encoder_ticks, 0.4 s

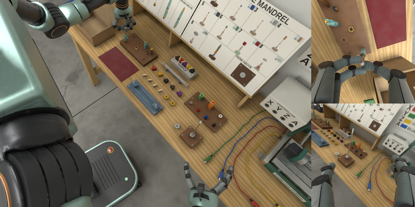R joints -41 58 102 -14 25 119, 408 -351 194, 75 55 -36, 66 -65 39, 126, tips 0 -75 146, 12 74 147, -12 74 147. L joints 20 24 72 21 -93 -20, 509 431 112, -1 4 -100, -98 21 1, 0, tips 0 8 131, 12 -10 132, -12 1 128. Torso joints 931. Base. Camera 170 -336 927, 27 35 -90, 84 -54 4
1580,2707,3208,1886,2328,3401,126,0,-75,146,12,74,147,-12,74,147,2273,2326,2868,2284,987,1823,0,0,8,131,12,-10,132,-12,1,128,931,0,0,2048

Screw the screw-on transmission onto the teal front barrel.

1580,2707,3207,1886,2328,3401,126,0,-75,146,12,74,147,-12,74,147,2260,2330,2886,2287,985,2218,0,0,-4,124,12,10,116,-12,6,123,931,0,0,2048
